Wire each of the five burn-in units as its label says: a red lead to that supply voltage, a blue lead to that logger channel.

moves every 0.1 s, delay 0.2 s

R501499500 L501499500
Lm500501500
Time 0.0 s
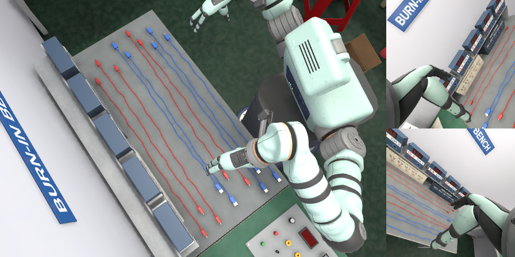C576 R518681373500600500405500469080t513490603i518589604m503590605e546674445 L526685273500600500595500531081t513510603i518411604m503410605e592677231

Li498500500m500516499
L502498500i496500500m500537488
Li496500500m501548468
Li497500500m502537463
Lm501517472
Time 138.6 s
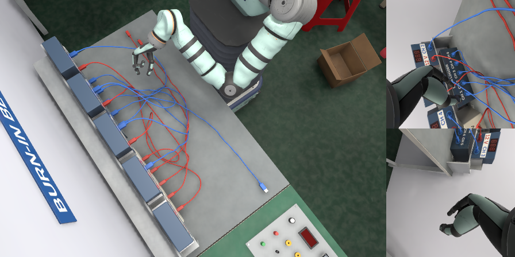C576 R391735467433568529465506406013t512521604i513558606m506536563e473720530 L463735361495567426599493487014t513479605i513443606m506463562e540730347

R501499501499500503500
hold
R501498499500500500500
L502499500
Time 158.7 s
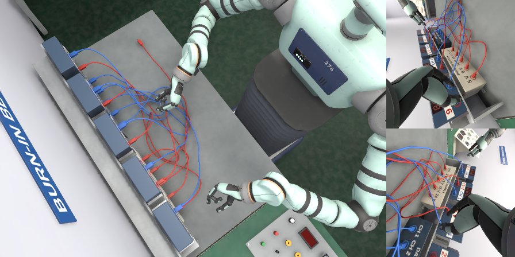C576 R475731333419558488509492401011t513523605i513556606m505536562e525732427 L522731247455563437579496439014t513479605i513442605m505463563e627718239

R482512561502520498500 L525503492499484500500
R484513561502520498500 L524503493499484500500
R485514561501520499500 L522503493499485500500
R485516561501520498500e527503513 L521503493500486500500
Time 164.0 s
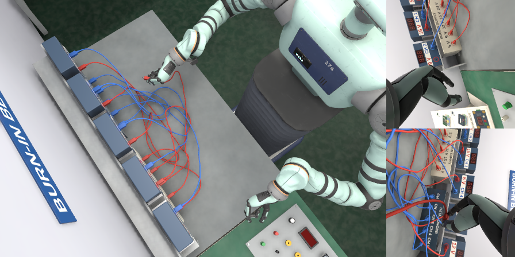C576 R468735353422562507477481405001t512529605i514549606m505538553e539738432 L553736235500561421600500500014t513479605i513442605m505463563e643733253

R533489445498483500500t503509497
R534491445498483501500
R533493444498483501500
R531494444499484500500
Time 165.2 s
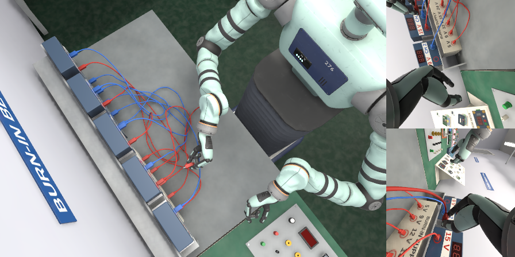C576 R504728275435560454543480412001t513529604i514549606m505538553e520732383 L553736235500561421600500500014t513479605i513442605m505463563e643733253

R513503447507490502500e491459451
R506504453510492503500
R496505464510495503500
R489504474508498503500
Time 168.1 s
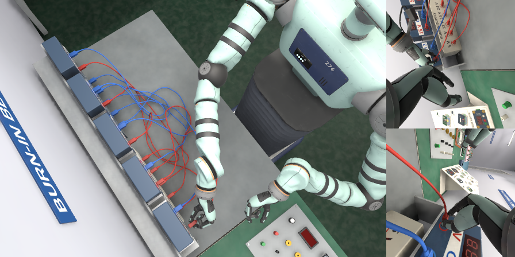C576 R505733234439563452561500421001t514529604i514549606m505538553e520703345 L554736235500562421600500500014t513479605i513442605m505463563e643733253

R494499499t504531484
R493500500t503530484
R492501499m500500499
R491500499t501529485
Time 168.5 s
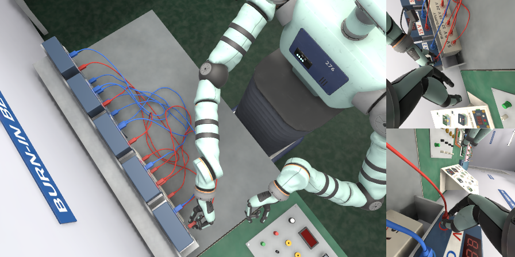C576 R504733233439563452562500421000t516530604i513548605m505538554e521702344 L554736235500562421600500500014t513479605i513442605m505463563e643733253

R491500499
R491501499t498527486i507470483
R491501500
R491501500
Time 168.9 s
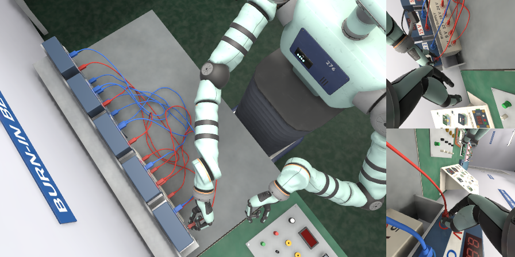C576 R503733232439563452562500421000t519532603i513549605m505538553e521701343 L554736235500561421600500500014t513479605i513442605m505463563e642733253

Rt498528486i506470483
hold
hold
R495501503t498514494i503483493
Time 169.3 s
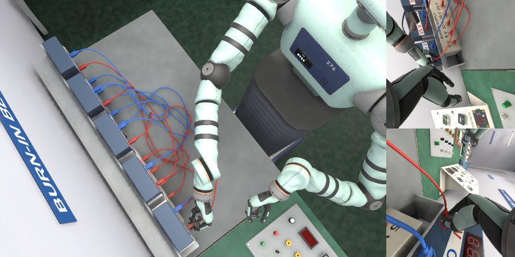C576 R503733232439563452562500421000t520532603i513549605m505538553e521701343 L554736235500561421600500500014t513479605i513442605m505463563e642733253

R498502504t500499500i500499500
R499501504t500498500i499500500
R499500504t500498500i499500499
R500499504t500498500i500500499
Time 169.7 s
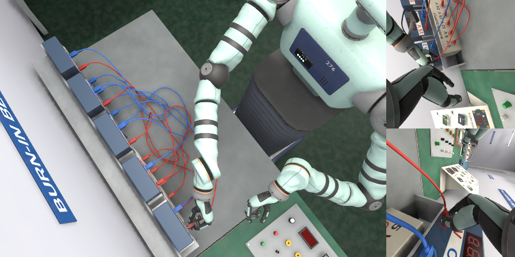C576 R503734233439563452562500421000t520532603i514551606m505538553e521702344 L554736235500562421600500500014t513479605i513442605m505463563e642733253

R502499504t500497500i500500499
R506500505499501501500t500497500i500501499
R511500507498503503500
R513500507497503504500
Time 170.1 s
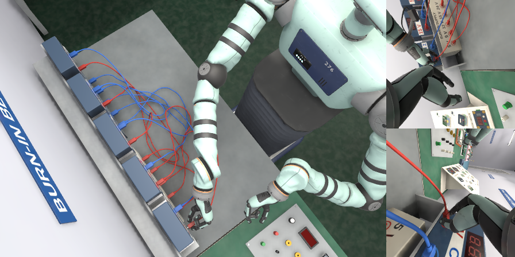C576 R503734233439563452561500421003t520530603i513554606m505538553e520703345 L553736235500562421600500500014t513479605i513442605m505463563e643733253

R512500507497503504500
R508500505498502502500t497498501m500499504
Rt495498501
Rt495498501m500499507
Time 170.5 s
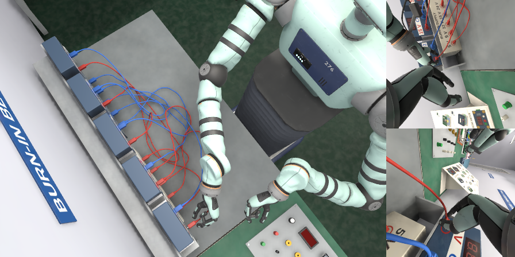C576 R507735236434558453558500419005t520528603i513554605m505538553e522709348 L553736235500562421600500500014t513479605i513442605m505463563e643733253

Rt496498500
Rt497502500i500499500m500500506
R501499502t498504500i500497500
hold
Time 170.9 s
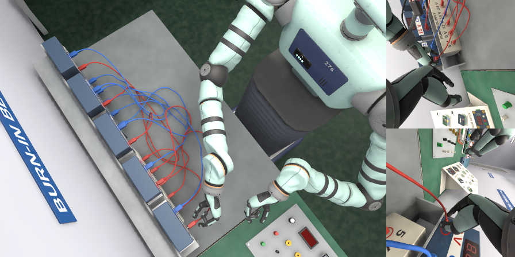C576 R508735236433557453558500418007t515525604i513555605m505536559e522710348 L553736235500562421600500500014t513479605i513442605m505463563e643733253

Rt499504500i500497500
R499499501t500504500i501496500
hold
R499498501i500496500
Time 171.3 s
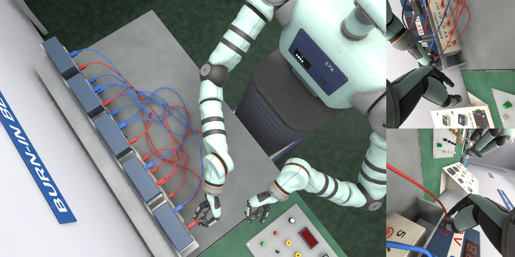C576 R508735236433557453558500418003t513529604i513552605m506536563e522710348 L553736235500562421600500500014t513479605i513442605m505463563e643733253

R497497500i500499500
R495497500t501507498i501494498m500500498
R494496499t501512496i502489496m500500497
R492496499t500513495i502488495
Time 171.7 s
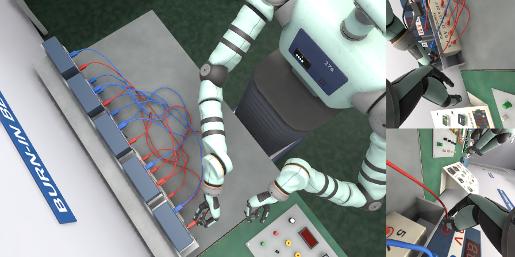C576 R507735236433558453558500418000t513531604i513549605m505536563e522710348 L553736235500562421600500500014t513479605i513442605m505463563e643733253

R489498498t499514494i502487494m500500497
R487500496t500515494i502485494m500500497
R486500496
R485501497m500500497
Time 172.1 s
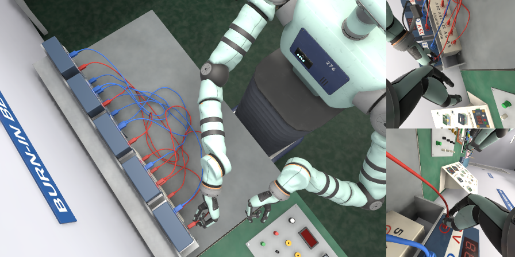C576 R507734235434558452558499419000t515535604i514548604m506536560e522708347 L554736235500561421600500500014t513479605i513442605m505463563e643733253

R485502497
hold
Rm500500498
hold
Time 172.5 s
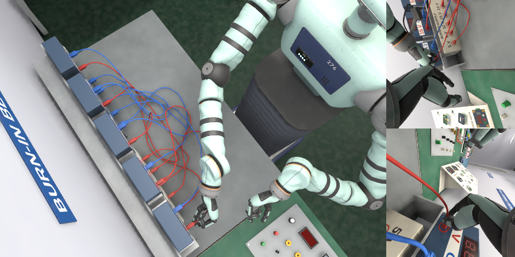C576 R506734234434558452558499419000t516535604i514546604m506537556e522707346 L554736236500561421600500500014t513479605i513442605m505463563e642733253

hold
R493502502m500500499
R498502505t498508496i501493497m500500501
R500501505t498496500i500502500m500500502 L498500500500500500500
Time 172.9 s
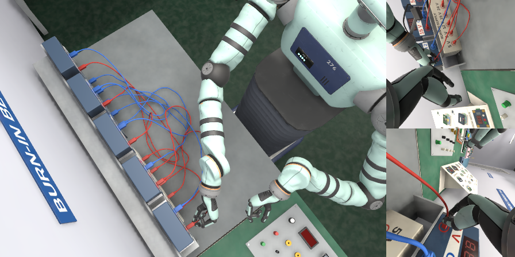C576 R506734234434558452558499419000t516535604i514546604m506537555e522707346 L554736236500561421600500500014t513479605i513442605m505463563e642733253

R500499505t497488501i499508501m500500505
R501498504t497487501i499509501
R504497504i499510501
R511493508501499499500m500500502
